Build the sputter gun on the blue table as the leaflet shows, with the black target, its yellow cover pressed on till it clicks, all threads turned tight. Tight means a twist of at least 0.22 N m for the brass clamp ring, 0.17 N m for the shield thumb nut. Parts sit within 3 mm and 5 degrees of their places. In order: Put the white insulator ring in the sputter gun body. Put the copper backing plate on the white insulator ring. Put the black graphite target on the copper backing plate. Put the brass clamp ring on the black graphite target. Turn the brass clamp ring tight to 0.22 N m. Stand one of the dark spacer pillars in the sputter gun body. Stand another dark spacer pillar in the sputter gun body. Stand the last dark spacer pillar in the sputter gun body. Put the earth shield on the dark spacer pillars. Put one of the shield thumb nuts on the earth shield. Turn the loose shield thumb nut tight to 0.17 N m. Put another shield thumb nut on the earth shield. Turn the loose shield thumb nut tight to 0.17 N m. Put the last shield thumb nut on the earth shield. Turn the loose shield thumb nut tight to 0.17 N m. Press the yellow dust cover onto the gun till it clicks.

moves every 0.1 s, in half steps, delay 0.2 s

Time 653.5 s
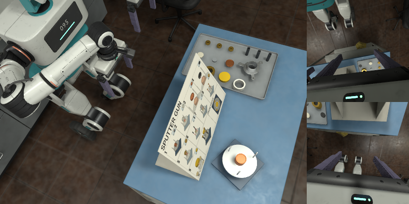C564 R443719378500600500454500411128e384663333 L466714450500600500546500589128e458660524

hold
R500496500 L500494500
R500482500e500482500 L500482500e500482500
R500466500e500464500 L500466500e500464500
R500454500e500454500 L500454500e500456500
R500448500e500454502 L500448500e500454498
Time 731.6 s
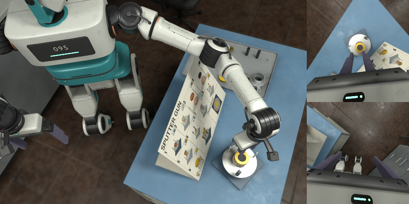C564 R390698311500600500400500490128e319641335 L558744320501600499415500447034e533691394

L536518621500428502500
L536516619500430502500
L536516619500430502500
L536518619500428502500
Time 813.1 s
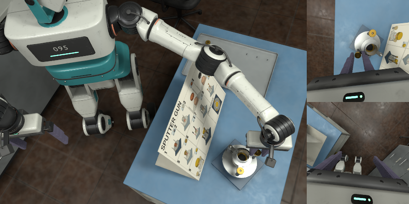C564 R390697311500600500400500490128e319641335 L567753313500600500401500490031e526689375

L500500500500382500500e496510498
L500500500500382498500
L500500500500384500500
L500500500500384500500
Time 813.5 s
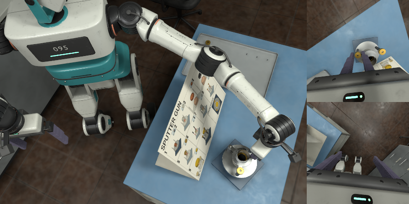C564 R390697311500600500400500490128e319641335 L567753313500600500436500423031e525690375

L500500500500384500500
L500500498500384500500
L500498498500384500500
L500498500500384500500
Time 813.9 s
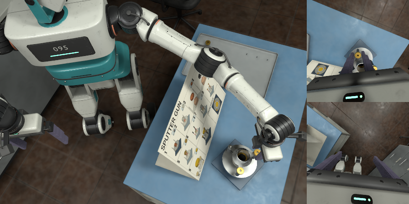C564 R390697311500600500400500490128e319641335 L567753313500600500528500404031e525691375

L500500500500384500500
L500500502502392500482
L498500502502432502500
L498500500500476500500
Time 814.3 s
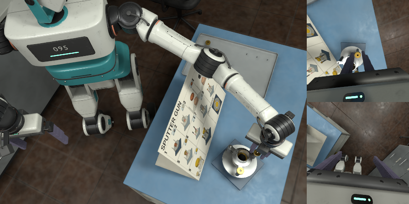C564 R390697311500600500400500490128e319641335 L568753313500600500591500459031e524692374

hold
hold
hold
L500500500500508502500
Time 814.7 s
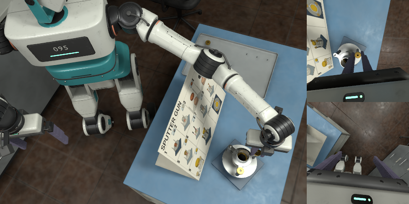C564 R390697311500600500400500490128e319641335 L567753313500600500598500479024e525692374

L500500500500548502500
L500500500500592500500
L500500500500612500500
L500500500500616500500e500500502
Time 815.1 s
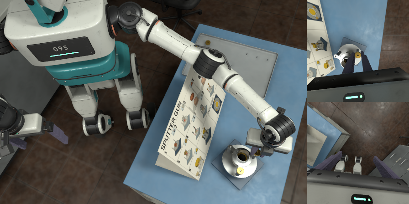C564 R390697311500600500400500490128e319641335 L567753313500600500589500455024e525691374

L500500500500616500500
L500500500500616500500
L500500500500616500500
L500500500500618500500
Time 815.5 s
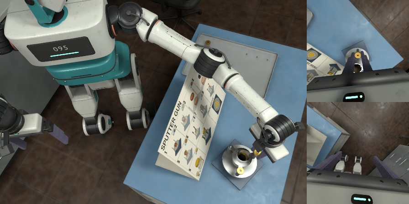C564 R390697311500600500400500490128e319641335 L567753313500600500524500403024e525691374

L500500500500618500500
L500500500500616500500
L500500500500616500500
L500500500500616500500
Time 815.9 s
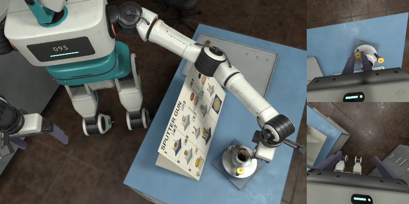C564 R390697311500600500400500490128e319641335 L567753313500600500440500420024e526690375

L500500500500616500500
L500500498500616500500
L500500498500618500500
L500500498500618500500
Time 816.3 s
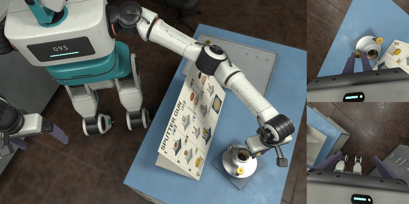C564 R390697311500600500400500490128e319641335 L567753313500600500400500494024e526689376

L500500500500616500500
L500500500500616500500
L498500500500616500500e500504498
L498500498500616500500
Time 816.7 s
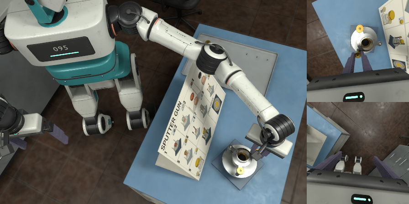C564 R390697311500600500400500490128e319641335 L568753313500600500432500573024e527688376

L498500500500616500500
L498500500500618500500
L498500500500618500500
L498500500500608500510
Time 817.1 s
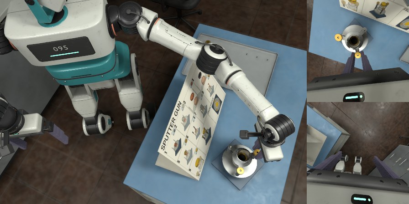C564 R390697311500600500400500490128e319641335 L568753313500600500512500599024e527688376

L498500500500568500507
hold
hold
hold
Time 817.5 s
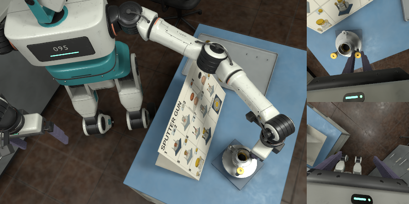C564 R390697311500600500400500490128e319641335 L568753313500600500569500573024e527687376

hold
hold
hold
L502500500500452500500
L502500500500404500500
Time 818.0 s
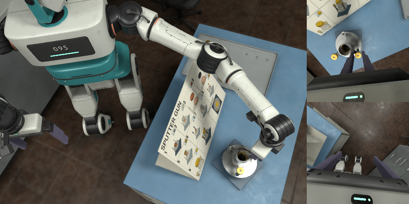C564 R390697311500600500400500490128e319641335 L567753313500600500569500573031e527687376

L500500500500386500500
L498500500500384502500
L500500500500382502500
L500500500500382500500
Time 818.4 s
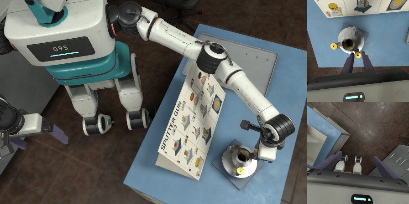C564 R390697311500600500400500490128e319641335 L567753313500600500508500600031e527688376

L500500500500384500500
L500500500500384500500
L500500498500384500500
L500500498500384500500e496510496
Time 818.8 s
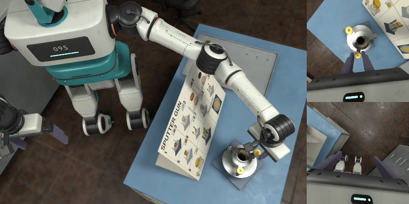C564 R390697311500600500400500490128e319641335 L568753313500600500428500570031e526688376

L500500500500384500500
L500502500500384500500
L500500500500384500500
L500500502500384500500
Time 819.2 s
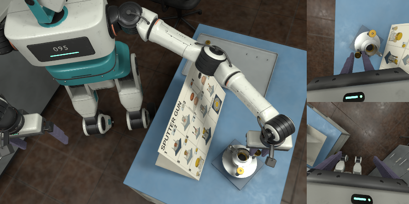C564 R390698311500600500400500490128e319642335 L567753313500600500401500490031e526690375

L500500500500384500500
L500500500500384500500
L500500500500384500500
L500500500500384500500
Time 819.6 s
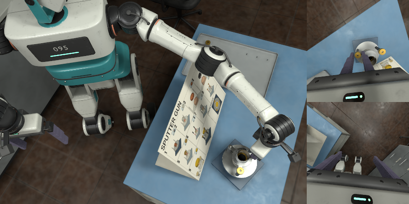C564 R390697311500600500400500490128e319641335 L567753313500600500444500417031e526690375

L500500500500382500500
L500500500500382500500
L500500500500384500500
L500500500500384500500e493510491
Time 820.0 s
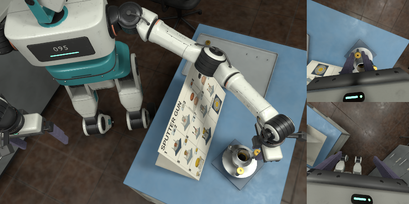C564 R390697311500600500400500490128e319641335 L567753313500600500529500404031e525691375

L498500500500384502500
L498502500502392502482
L500500500502432500500
hold
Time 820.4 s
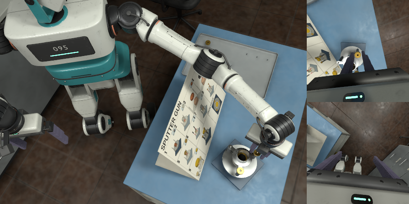C564 R390697311500600500400500490128e319641335 L567753313500600500592500460031e524692374

hold
L500500502500500500500
hold
L500500502500508500500
L500500502500548500500
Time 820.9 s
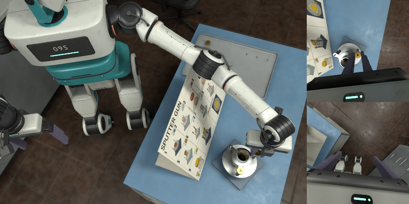C564 R390698311500600500400500490128e319641335 L567753313500600500598500479024e524692373

L500500502500592500500
L500500502500614500500
L500500502500618500500
L500500502500618500500
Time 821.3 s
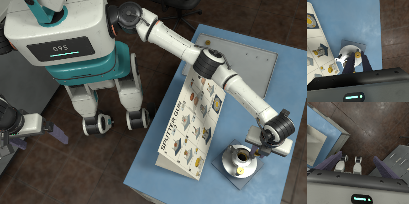C564 R390697311500600500400500490128e319641335 L567753313500600500578500438024e525692374

L500500500500616500500
L502500500500616500500
L502500500500616500500
L502500500500616500500
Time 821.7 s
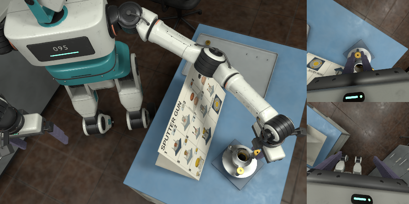C564 R390697311500600500400500490128e319641335 L567753313500600500502500400024e525690375

L502500500500616500500
L502500498500616498500
L502500498498618498500
L500500498498618500500
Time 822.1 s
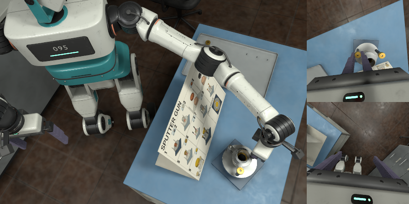C564 R390697311500600500400500490128e319641335 L567753313500600500425500434024e526689375

L500500498500616500500
L500500498500616500500
L500500498500616500500e498504496
L500500498500616500500
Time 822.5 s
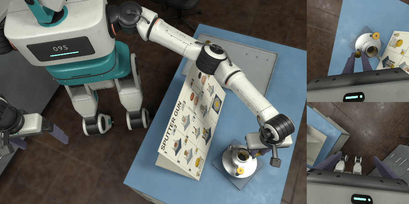C564 R390697311500600500400500490128e319641335 L568753313500600500401500516024e526688376

L498500498500618500500
L498500498500618500500
L498500498500616500500
L498500498500616500500
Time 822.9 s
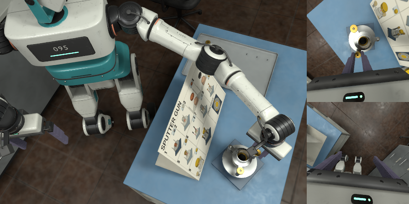C564 R390697311500600500400500490128e319641335 L568753313500600500449500586024e526688376

L498500498500618500500
L498500500500618500500
L498500500500608500510
L498500500500568500507
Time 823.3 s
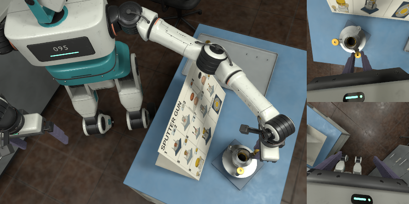C564 R390697311500600500400500490128e319641335 L568753313500600500534500594024e527687376

hold
hold
hold
hold
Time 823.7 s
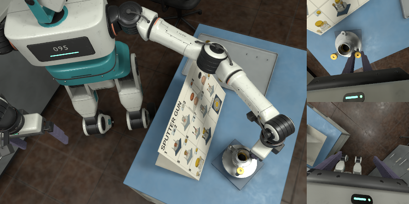C564 R390697311500600500400500490128e319641335 L567753313500600500569500572032e527687376

L500500500500492500500
L500500500500452500500
L500500500500408502500
L500500500500388502500
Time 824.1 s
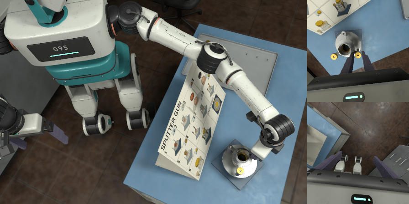C564 R390697311500600500400500490128e319641335 L567753313500600500567500574031e527687376

L500500500500384500500
L500500500500384500500
L500500500500384500500
L500502500500384500500
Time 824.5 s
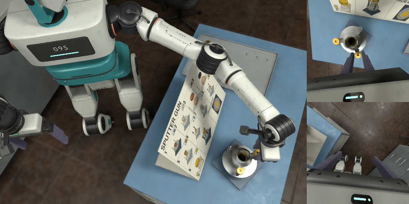C564 R390697311500600500400500490128e319641335 L567753313500600500486500599031e527688376

L500502500500384500500
L500500500500382500500e496510496
L500498500500382500500
L500500500500384500500
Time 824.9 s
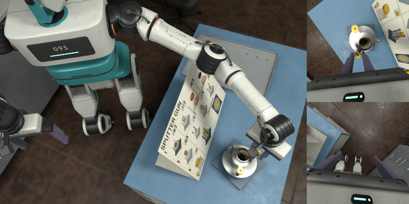C564 R390697311500600500400500490128e319641335 L568754313500600500415500553031e526689376

L500500500500384500500
L500500500500384500500
L500500500500384500500
L500500500500384500500
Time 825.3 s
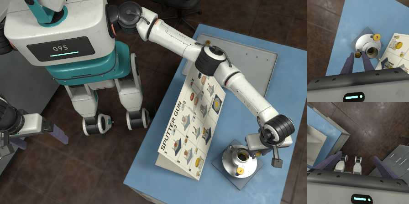C564 R390698311500600500400500490128e319641335 L567753313500600500405500468031e526690375

L500500500500384500500
L500500500500384500500
L500500500500384500500
L500502500500384500500
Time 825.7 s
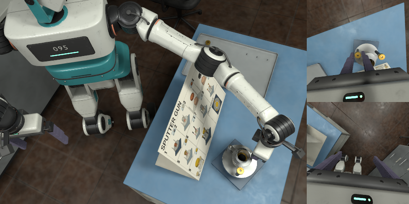C564 R390697311500600500400500490128e319641335 L568753313500600500464500407031e525690375

L500500500500384500500
L498500500500384500500
L498500500500384500500e495512495
L500500500500382500500
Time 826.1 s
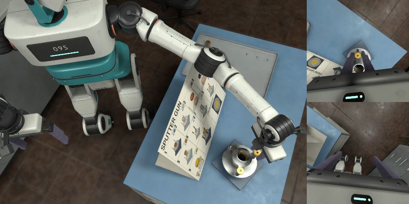C564 R390697311500600500400500490128e319641335 L568753313500600500548500412031e525691375

L500502500500390500482
L500500500500432500500
hold
hold
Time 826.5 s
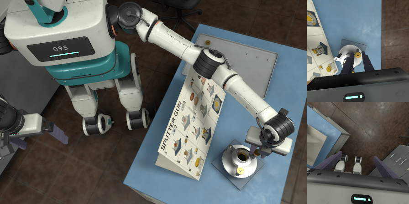C564 R390697311500600500400500490128e319641335 L567754313500600500597500475031e524693374

hold
L500500500500500502500
hold
hold
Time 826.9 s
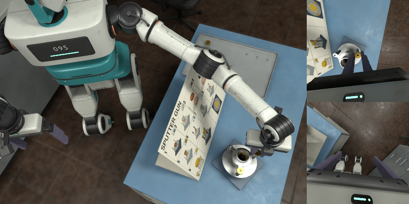C564 R390697311500600500400500490128e319641335 L567754313500600500598500478024e524693374

L500500500500548500500
L500500500500598500500
L500500500500616500500
L500500500500616500500
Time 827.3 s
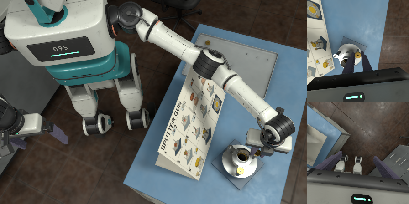C564 R390697311500600500400500490128e319641335 L567754313500600500589500455024e524692374

L500500500500616500500
L500500500500616500500
L500500500500616500500
L500500500500616500500
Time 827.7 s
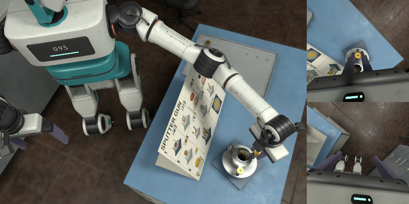C564 R390697311500600500400500490128e319641335 L567754313500600500523500403024e525691374

L500500500500616500500
L500500500498616500500
L500500500498618500500
L500500498500618500500
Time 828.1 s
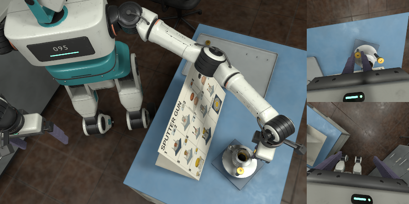C564 R390697311500600500400500490128e319641335 L567754313500600500441500420024e526690375

L500500498500616500500
L500500498500616500500
L500500498500616500500
L500500498500616500500
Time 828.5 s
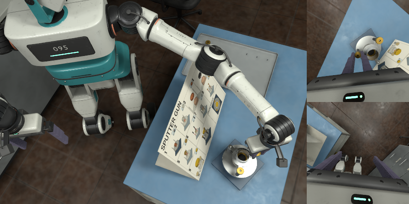C564 R390697311500600500400500490128e319641335 L567754313500600500400500494024e526689375

L500500498500616500500e498502502
L500500498500618500500
L498500498500618500500
L498500498500616500500
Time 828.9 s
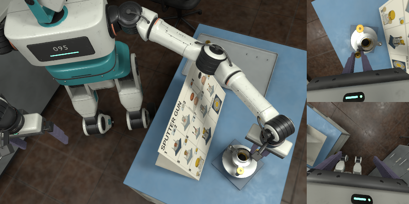C564 R390697311500600500400500490128e319641335 L568754313500600500424500565024e526688376

L498500500500616502500
L498500500500616502500
L498500500500616500500
L498500500500610500510
